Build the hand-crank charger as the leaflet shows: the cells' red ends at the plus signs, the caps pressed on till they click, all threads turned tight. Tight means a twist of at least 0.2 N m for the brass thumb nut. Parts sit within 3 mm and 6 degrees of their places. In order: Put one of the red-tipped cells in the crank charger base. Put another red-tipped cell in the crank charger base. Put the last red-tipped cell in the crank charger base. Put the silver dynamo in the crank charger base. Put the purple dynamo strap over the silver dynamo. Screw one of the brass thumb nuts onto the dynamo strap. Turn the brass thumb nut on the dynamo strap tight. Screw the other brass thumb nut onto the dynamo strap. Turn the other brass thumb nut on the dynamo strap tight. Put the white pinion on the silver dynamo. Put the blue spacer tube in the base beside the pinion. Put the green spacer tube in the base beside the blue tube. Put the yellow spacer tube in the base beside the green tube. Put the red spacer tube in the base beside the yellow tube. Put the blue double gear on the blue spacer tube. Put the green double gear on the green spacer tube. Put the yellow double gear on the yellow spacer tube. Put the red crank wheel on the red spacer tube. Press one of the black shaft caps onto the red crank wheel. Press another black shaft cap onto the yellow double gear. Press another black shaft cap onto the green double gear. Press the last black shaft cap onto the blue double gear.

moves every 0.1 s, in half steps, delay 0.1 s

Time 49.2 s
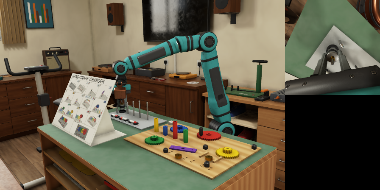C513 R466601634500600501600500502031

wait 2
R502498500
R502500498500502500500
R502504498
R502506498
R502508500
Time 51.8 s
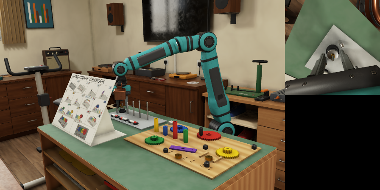C513 R466599634500600500600500502041

R541388423500482500500
R560406388500474500500
R575432360500470500500
R581450347500466500500
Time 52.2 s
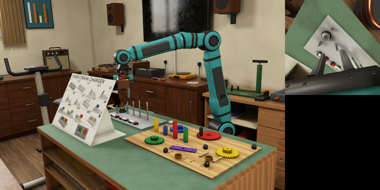C513 R474582618500600501599500514041

R585468343498464500500
R586482339498464500500
R585496338498462500500
R585504338498462499500
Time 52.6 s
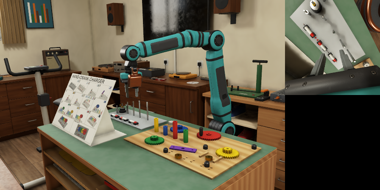C513 R487578592500600501594500534041

R586508338498462499500
R587508337498464499500
R586508337498464499500
R586508337498464499503
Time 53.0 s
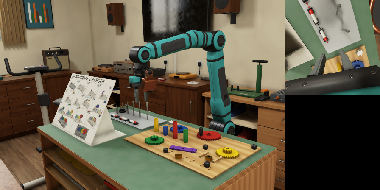C513 R501580566500600501585500553041

R584510338498462499500
R586510338498462499500
R585510338498462499500
R585512338498464499500
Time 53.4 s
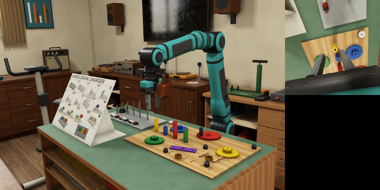C513 R515581539500600501572500570044

R584518339499464499500
R582530342499464499500
R578554348499464498500
R572574360497468500500
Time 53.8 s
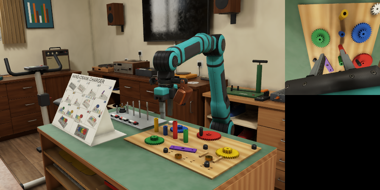C513 R528586513500600501556499583044

R562584378497472499500
R553582399497476499500
R537570431
R522554459500490500500
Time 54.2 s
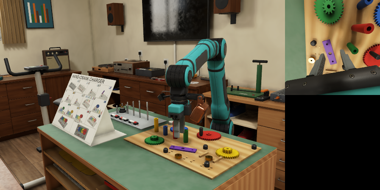C513 R537599495500600500544500590044

R510532484
hold
hold
hold
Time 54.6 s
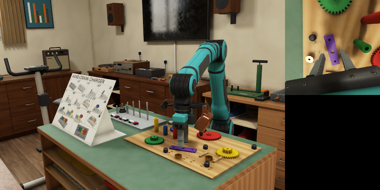C513 R538604493500600500542500591044

hold
hold
hold
R498498505
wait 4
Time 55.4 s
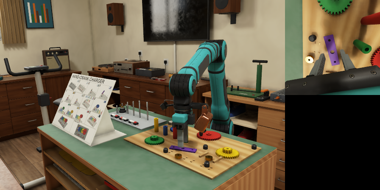C513 R538604493500600500542500591044

R499508503
R499520503497500499500
R499528503
R501526502
hold
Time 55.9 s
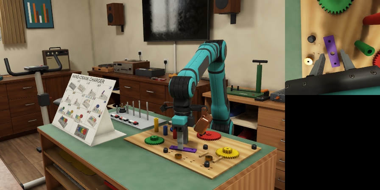C513 R538607493500600500542500591044

R501506502
hold
hold
hold
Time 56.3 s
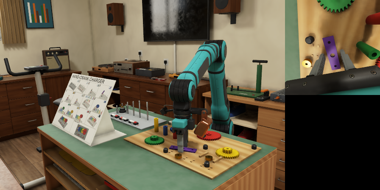C513 R538609493500600499542500591044

R501496502500500500460
R501496502500500500460
R501496502500500500462
hold
hold
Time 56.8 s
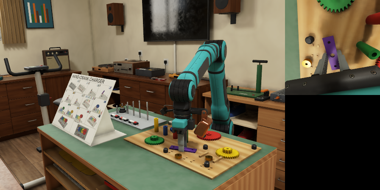C513 R538609493500600500542500591027

hold
R490476520500508500500
R480452542500516500500
R463418573500528500500
R454394595500536500500
R444384613500544500500
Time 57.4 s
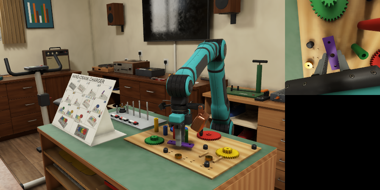C513 R534601500500600500551500586027

R436388628500550500500
R430414642500556500500
R424440652501562502500
R419466660501566501500
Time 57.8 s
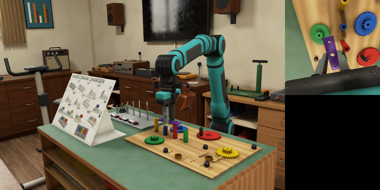C513 R524584520501600499573500568027

R418478664502566501500
R418484667500566500500
R416486669500566500500
R416486668502566501500
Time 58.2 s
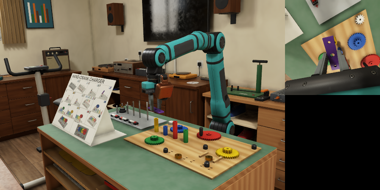C513 R510581547500600499593500537027

R416488668502568501500
R415486667502568500500
R416488668502568500500
R416490667502566502500
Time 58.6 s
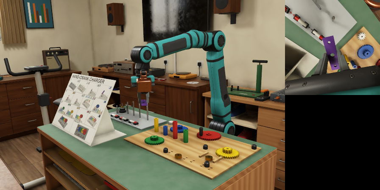C513 R496579574500600499600500499027

R418496667502566502500
R416508665502566502500
R418518665500566500500
R416526664500566500500
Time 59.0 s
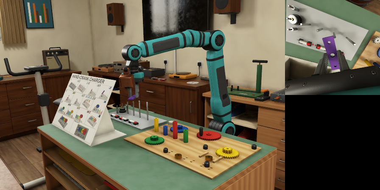C513 R483579601500600499593500462027

R420532661501564502500
R428542642503558501500
R440552619503548500500
R460554582503532500500
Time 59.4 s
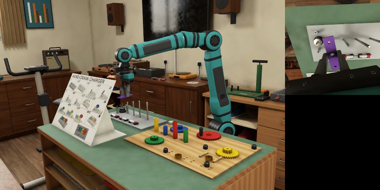C513 R470584626500600498574499432027

R476548549501518501500
R491532522
R498516506
hold
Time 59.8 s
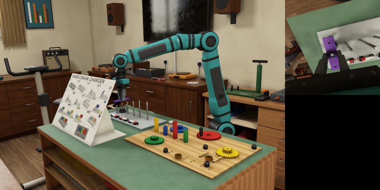C513 R466592634500600499566500424027

hold
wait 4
R504496498
R505498497
hold
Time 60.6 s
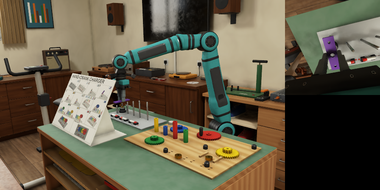C513 R466592634499600499566500424027

hold
hold
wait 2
R503500500
R504504501
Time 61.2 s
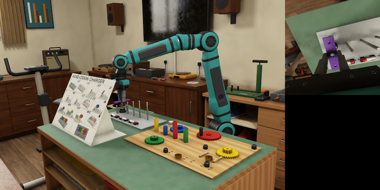C513 R466593634499600499566500424027

R504508501
R503508500
R503508500
R500510500
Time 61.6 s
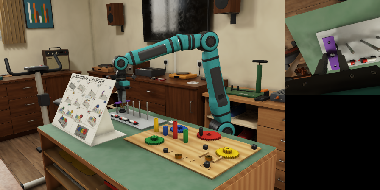C513 R466594634500600499566500424027

R502510501
R503510500
R503510500
R503510500
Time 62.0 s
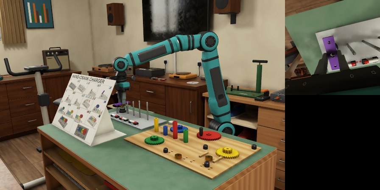C513 R466597634499600499566500424027

R503510500
R503510500
R503510500
R503510500
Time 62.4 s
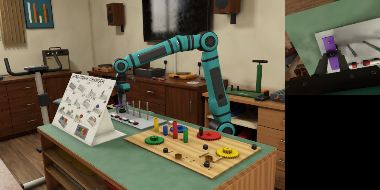C513 R466599634499600499566500424027

R503510500
R503510500
R503510500
hold
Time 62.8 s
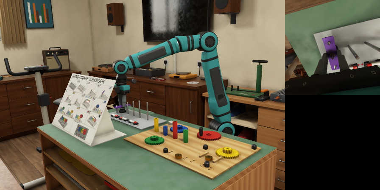C513 R466601634499600499566500424027

hold
hold
R501498498500502500510
R501498498500502500509
hold
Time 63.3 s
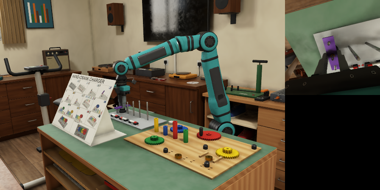C513 R466601634499600499565500424037

R503498500
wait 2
R503470500
R504442495
R511408478500494500500
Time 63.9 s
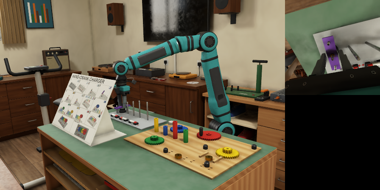C513 R466601634500600499565500424036

R520396452500488500500
R537410411500476500500
R553436375500466500500
R563466353500458500500
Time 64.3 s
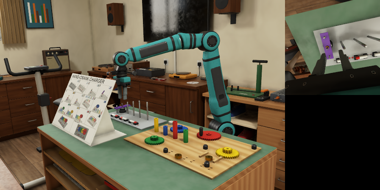C513 R469585625500600499571500429036

R568484342500456500500
R570498340500454500500
R570504338500454500500
R569508337500454500500
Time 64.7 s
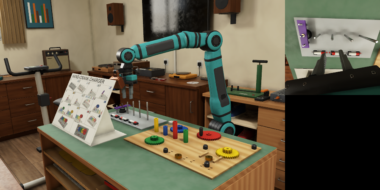C513 R480582600499600500586501449036

R568508337499456498503
R570510337497456499500
R570510338497456499500
R570510339498454501500
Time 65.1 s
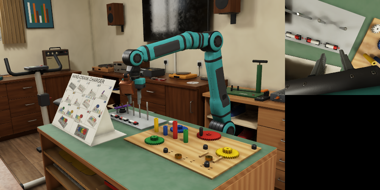C513 R491584574500600500596500472039

R568510338500454500500
R568512339500454498500
R568514339498456498500
R568520340498456498500
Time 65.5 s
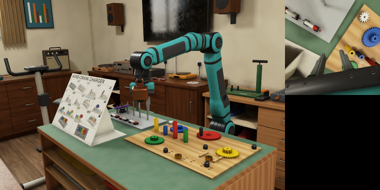C513 R502586547500600501600500498039

R568524341498456500500
R568526341498454500500
R566530340498454500500
R567530340498456500500
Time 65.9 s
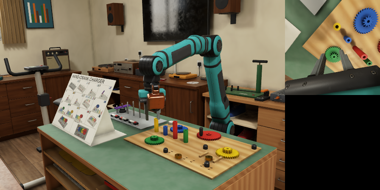C513 R513589521500600500597500523039

R566530342500456500503
R567530343500456500500
R563528347498456499500
R559526362498460499500
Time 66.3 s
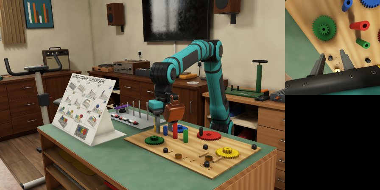C513 R523595495499600501588500547042

R549524383498466499500
R535526420498478499500
R520528452498486499500
R509522482
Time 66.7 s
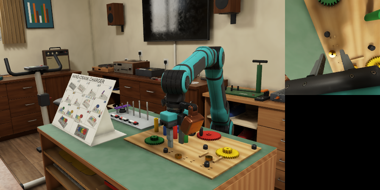C513 R531599476500600500579500562042

hold
R503500500
hold
hold
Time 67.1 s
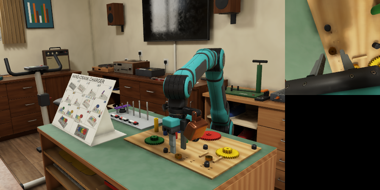C513 R532602474500600500577500563042

hold
hold
hold
R498496506
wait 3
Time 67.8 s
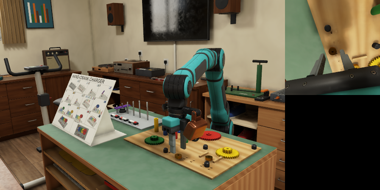C513 R531602475500600500577500563042

hold
R500512503500502500500
R500528503
R500536503
R500534503
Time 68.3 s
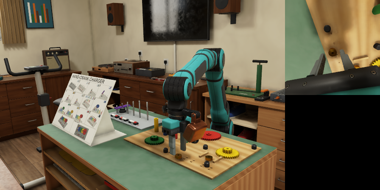C513 R531605475500600500578500563042

R500520503
hold
hold
hold
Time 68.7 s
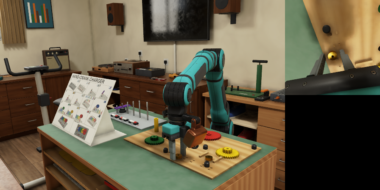C513 R531608475500600500578500563042

hold
R500498503500500500460
R500498503500500500460
R500496503500500500470
hold
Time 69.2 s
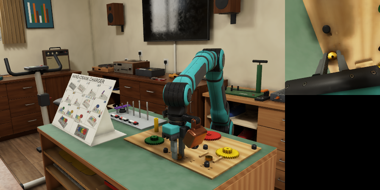C513 R531608475500600500578500563024

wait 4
R497472510
R490450522500498500500
R471442561500492500500
R453452603500486500500
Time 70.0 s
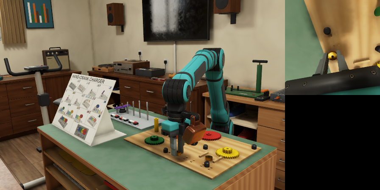C513 R530603478500600500577500564024

R435468638500480500500
R427480654500478500500
R428484659500478500500
R427488661500478500500
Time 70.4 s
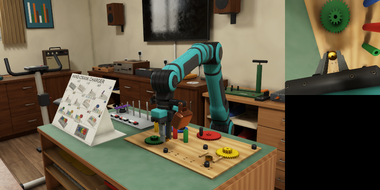C513 R519599501500600500569500572024

R426486660500476500500
R425486662501476501500
R426486661501476502500
R426486662501478502500
